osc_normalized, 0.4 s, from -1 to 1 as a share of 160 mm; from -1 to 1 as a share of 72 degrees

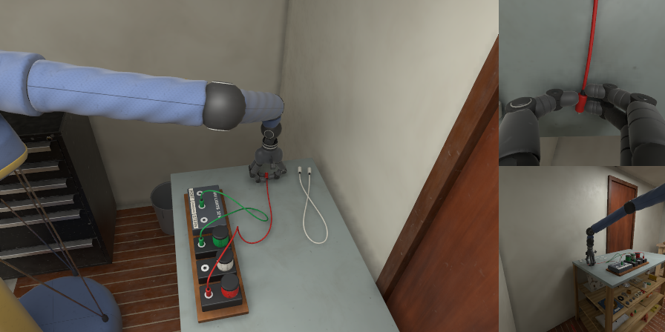R 728 -703 0, 2 2 -100, -56 83 0, 7, tips 0 -16 157, 15 13 158, -15 14 159. Base. Camera -281 -1120 1056, 66 33 -67, 47 -88 3

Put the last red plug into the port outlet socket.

[0.003, -0.005, 0.087, 0.000, 0.000, 0.000, 0.99, 0.000, 0.000, 0.000, 0.000, 0.000, 0.000, 0.000, 0.000, 0.000, 0.000, 0.000, 0.000]
